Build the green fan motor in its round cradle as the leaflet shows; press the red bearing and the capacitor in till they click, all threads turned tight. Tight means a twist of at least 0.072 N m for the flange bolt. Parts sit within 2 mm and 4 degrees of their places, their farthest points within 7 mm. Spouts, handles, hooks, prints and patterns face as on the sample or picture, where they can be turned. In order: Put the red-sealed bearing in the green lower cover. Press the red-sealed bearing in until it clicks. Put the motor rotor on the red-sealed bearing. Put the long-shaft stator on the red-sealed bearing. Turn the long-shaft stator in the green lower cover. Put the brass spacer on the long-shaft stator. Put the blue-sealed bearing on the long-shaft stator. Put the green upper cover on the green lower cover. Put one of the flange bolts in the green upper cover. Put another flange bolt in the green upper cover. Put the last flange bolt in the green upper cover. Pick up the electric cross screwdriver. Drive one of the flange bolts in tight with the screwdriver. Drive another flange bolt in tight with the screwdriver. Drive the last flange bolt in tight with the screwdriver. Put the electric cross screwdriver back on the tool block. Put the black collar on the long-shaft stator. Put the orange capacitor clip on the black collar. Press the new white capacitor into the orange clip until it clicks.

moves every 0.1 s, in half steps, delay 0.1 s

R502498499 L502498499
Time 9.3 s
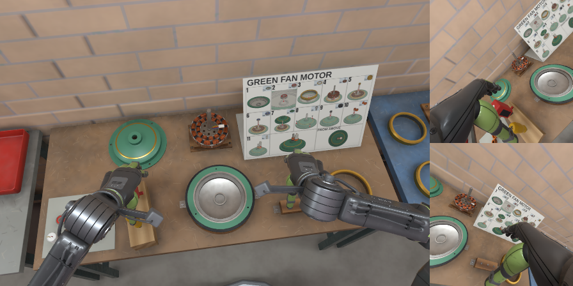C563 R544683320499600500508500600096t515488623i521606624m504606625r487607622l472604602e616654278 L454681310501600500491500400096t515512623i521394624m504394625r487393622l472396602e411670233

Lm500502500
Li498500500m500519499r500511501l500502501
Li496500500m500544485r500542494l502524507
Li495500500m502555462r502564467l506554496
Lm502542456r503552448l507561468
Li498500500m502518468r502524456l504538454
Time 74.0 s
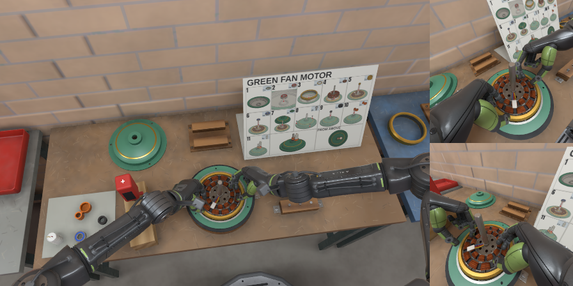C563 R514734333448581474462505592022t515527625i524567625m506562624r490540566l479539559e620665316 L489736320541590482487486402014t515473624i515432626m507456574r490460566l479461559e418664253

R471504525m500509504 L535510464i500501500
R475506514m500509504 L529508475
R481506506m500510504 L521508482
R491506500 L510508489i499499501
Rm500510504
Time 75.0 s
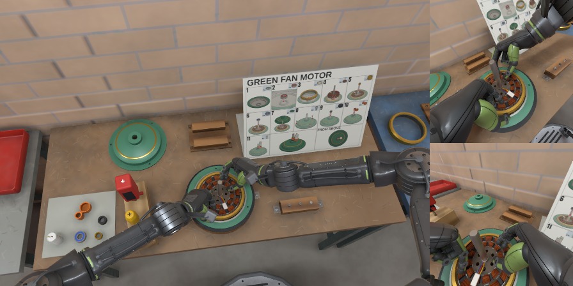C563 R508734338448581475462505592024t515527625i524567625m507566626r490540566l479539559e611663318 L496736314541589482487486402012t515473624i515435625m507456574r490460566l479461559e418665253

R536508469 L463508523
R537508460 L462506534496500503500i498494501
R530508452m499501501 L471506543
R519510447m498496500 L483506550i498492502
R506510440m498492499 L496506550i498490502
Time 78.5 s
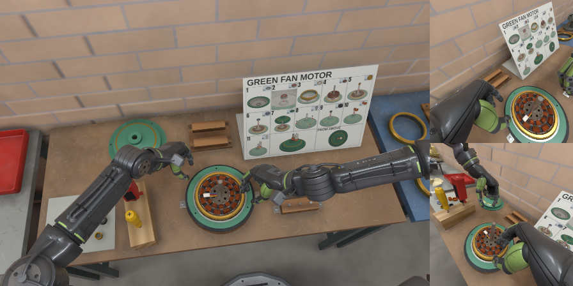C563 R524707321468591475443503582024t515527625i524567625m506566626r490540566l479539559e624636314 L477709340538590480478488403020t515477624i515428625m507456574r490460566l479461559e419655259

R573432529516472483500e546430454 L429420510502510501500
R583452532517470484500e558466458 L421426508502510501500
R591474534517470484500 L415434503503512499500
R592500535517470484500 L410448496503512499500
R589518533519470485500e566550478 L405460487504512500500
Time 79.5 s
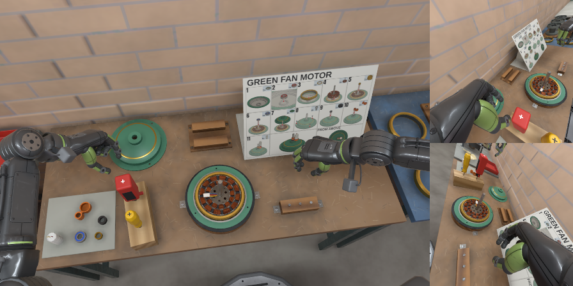C563 R563704337499600497413500549024t515527625i524567625m506566626r490540566l479539559e650630298 L429689333535591479459495409019t515477624i515429625m507456574r490460566l479461559e416651251

R508514502e503518504 L442566438503512499500
R504506500503498499500 L452570436503512499500
L460576438503510499500
L466580439504510497500
L469582439504512497500
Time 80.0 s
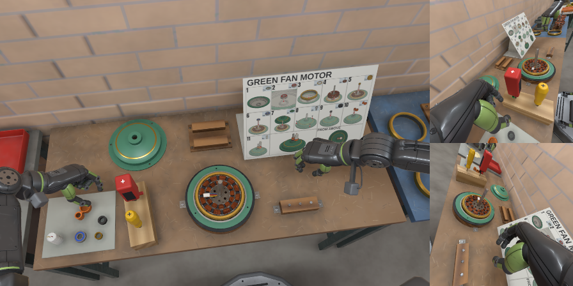C563 R564707338500600500411500546024t515527625i524567625m506566626r490540566l479539559e651634298 L414709316534592478450498413019t515477624i515429625m507456574r490460566l479461559e413656241

L473584439504512497500
L479584441505510498500
L485578447504510500500e499514497
L489570456503510499500
L495554470
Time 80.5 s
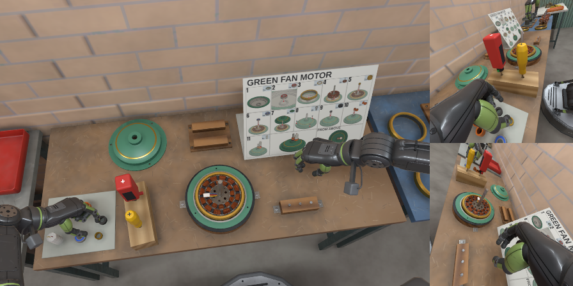C563 R564707338500600500411500546024t515527625i524567625m506566626r490540566l479539559e651634298 L407731301532592478442501419019t515477624i515429625m507456574r490460566l479461559e413661237

L499542481500504500500
L499524493
L502514496
L503506499
hold
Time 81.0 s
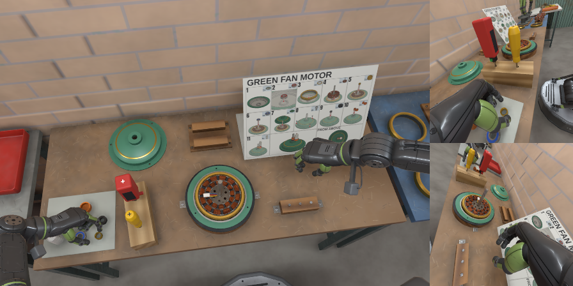C563 R564707338500600500411500546024t515527625i524567625m506566626r490540566l479539559e651634298 L406740297532592477439501420019t515477624i515429625m507456574r490460566l479461559e414665239

hold
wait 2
L503510504
L503522508
L504526509
L503522506
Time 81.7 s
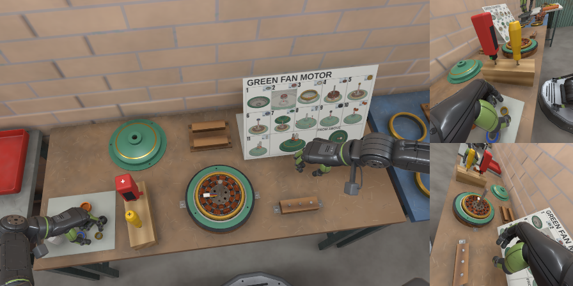C563 R564707338500600500411500546024t515527625i524567625m506566626r490540566l479539559e651634298 L406743298532592477439501420019t515477624i515429625m507456574r490460566l479461559e415667241

L504518502
L501516498
L502514496501500498500
L502510496e507518504
L503504499
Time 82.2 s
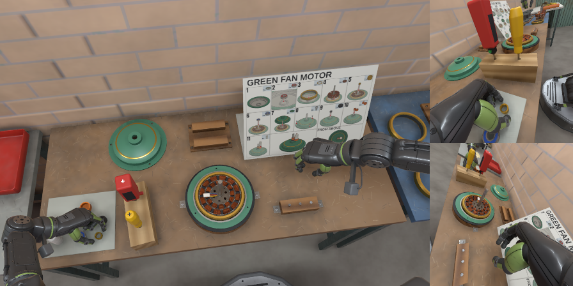C563 R564707338500600500411500546024t515527625i524567625m506566626r490540566l479539559e651634298 L406749299532592477439502420019t515477624i515429625m507456574r490460566l479461559e417672245

hold
hold
hold
L504500497t499496500i500504500
L504498497
Li500505500
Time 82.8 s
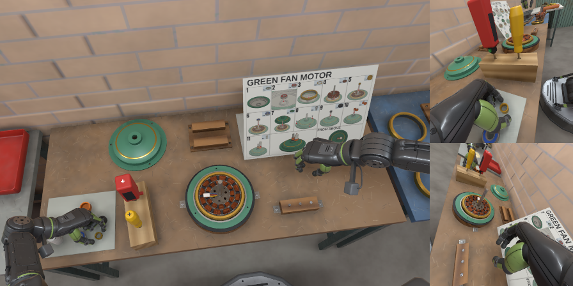C563 R564707338500600500411500546024t515527625i524567625m506566626r490540566l479539559e651634298 L406749299532592477439502420018t516476624i515431625m507456574r490460566l479461559e417673245

Lt499495500i500505500
L504498500i500505500
Lt499495500i500505500
L504498500t499494500i500505500
Lt500494500i501505500
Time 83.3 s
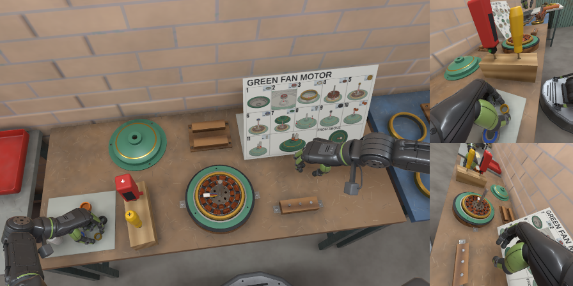C563 R564707338500600500411500546024t515527625i524567625m506566626r490540566l479539559e651634298 L406749299532592477439502420012t516474625i515438626m507456574r490460566l479461559e417673245

Lt499495499i500501500
Lt500493498i501505498r500500499
Lt500488497i501510497m500500497r500500497l500500498
Lt500485495i502514495l501500497
L503496499m500500497r500500497
L503484499t500484496m500500497r500500497l501499497
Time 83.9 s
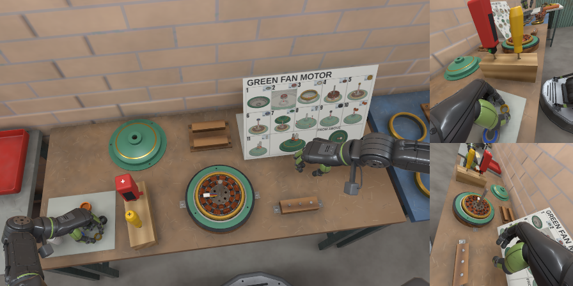C563 R564707338500600500411500546024t515527625i524567625m506566626r490540566l479539559e651634298 L406749299532592477439502420009t516472625i516440625m507456572r490460564l479461557e417673245

L501468498t501489497i502509497m500500497r500500497
L502450496t501493499i501506499m500500497r500500497l500500498
L504436497501498503500m500500497r500499497l500499498
L504416500m500500497r500499498
L508400502i501508498
